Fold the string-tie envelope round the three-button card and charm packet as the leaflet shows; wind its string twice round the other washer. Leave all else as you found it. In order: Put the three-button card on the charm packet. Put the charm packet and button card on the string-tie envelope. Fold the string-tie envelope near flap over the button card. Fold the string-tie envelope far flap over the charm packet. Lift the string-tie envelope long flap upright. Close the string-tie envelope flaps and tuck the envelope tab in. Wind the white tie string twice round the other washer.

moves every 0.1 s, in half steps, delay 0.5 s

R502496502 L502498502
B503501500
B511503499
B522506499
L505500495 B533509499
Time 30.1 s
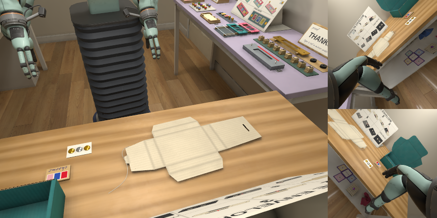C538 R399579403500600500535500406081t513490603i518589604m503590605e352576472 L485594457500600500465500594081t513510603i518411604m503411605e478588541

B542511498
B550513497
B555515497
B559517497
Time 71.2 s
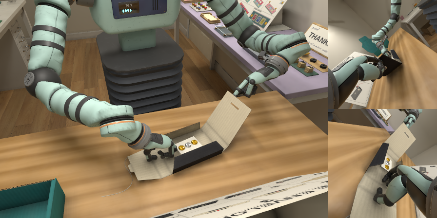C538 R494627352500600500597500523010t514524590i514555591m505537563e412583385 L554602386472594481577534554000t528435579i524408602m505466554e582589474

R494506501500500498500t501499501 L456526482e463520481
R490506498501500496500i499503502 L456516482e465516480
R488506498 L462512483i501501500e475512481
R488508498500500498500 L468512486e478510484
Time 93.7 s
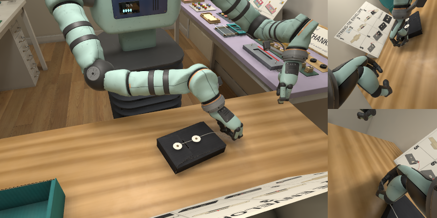C538 R547623367513598512567500426000t514533590i516542591m505537556e453580393 L583603388500600500530501595014t514479591i514443591m505464563e590580479

R524468492e535458500
R506442501i500498499e498466475
R473438503500496500500e456482450
R435448503500486500500m500500501e416500436
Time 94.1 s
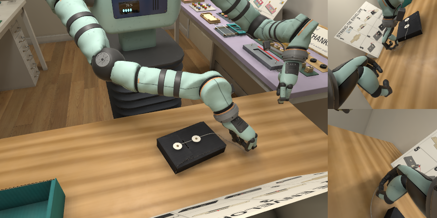C538 R555623358513598512567500426000t514533590i516542591m505537556e464567391 L584603388500600500530501595014t514479591i514443591m505464563e590580479

R400460503498480500500e385516437
R380466501498478502500t501502499i501498499e373522451
R370472497500476502500e370514463
R369476493500476502500e373500471
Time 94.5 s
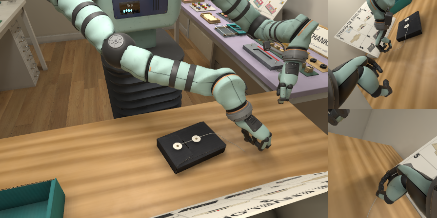C538 R559615356513599511567500426000t514533590i516542592m505537556e463560386 L584603388499600499530501595014t514479591i514443591m505464563e590580479

R370482489499476504500
R371486481501476504500
R370490475502476502500 L486502489500496498500
R369492469500476502500i500499498 L461512471500490498500e479524468
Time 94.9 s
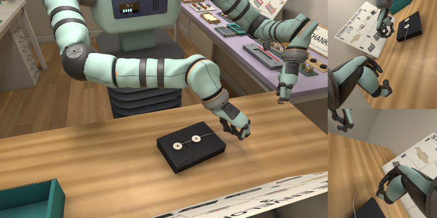C538 R537607356511599511577498437000t514533590i516542592m505537557e435564374 L583603388499600500530501595014t514479591i514443591m505464563e590580479

R370494465500476502500t500501499 L442518459500486500500e469532456
R370496463500476502500i500499499 L439520457500484500500e468530454
R372498463497476504500 L439520455500482500500e464526453
R372498463497478504500 L439520457498482500500e460526452
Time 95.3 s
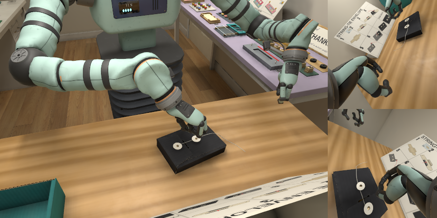C538 R508604353508599511587499451000t515533590i517542592m505537557e408561372 L583603388500600500529501596014t514479591i514443591m505464563e590580478

R401496472500482502500i500498499 L439518457498484500500e457524454
R453496490 L441520457498484500500e456522452
R488498498t500502499 L455516468500488500500e464516463
L480506486
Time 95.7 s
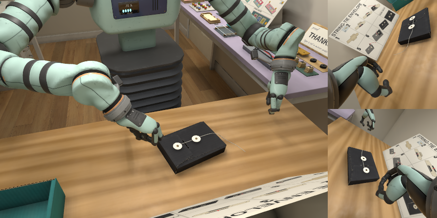C538 R480604345505599511595499468000t515533590i517543591m505537557e387555376 L571608378500600500519500598014t514479591i514443591m505464563e583587469

hold
L501496504498500500500
hold
hold
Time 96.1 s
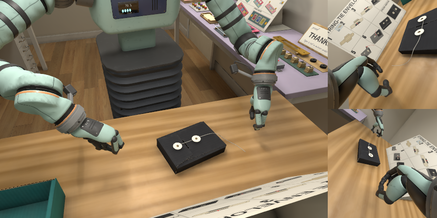C538 R464604340503599511597500478000t515533590i517542591m505537557e380553379 L558613368500600500506500600014t514479591i514443591m505464563e574592459

hold
hold
L502498500
hold
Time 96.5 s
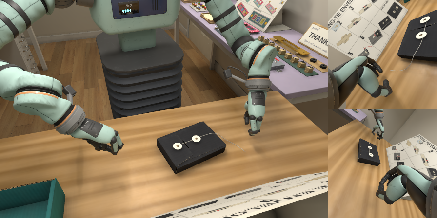C538 R464604340502599511597500478000t514533590i517542591m505537557e380553379 L557614367500600500505500600014t514479591i514443591m505464563e574592459

hold
hold
L478508498503520509500
L456520494503542517500
L456524494503546519500
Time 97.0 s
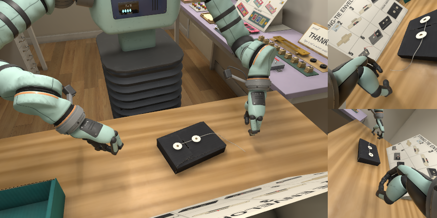C538 R464604340502599511597500478000t514533590i517542591m505537557e380553379 L557614367500600500505500600014t514479591i514443591m505464563e574592459

L464524496503540517500
L476528498502522511500
L488530500
L494530501500502500500
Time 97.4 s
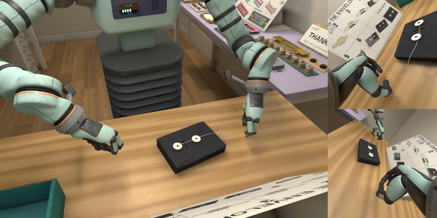C538 R464604340502599511597500478000t514533590i517542591m505537557e380553379 L552616366494600502521499598014t514479591i514443591m505464563e574591458

L498530502
L500518502
hold
R502498502
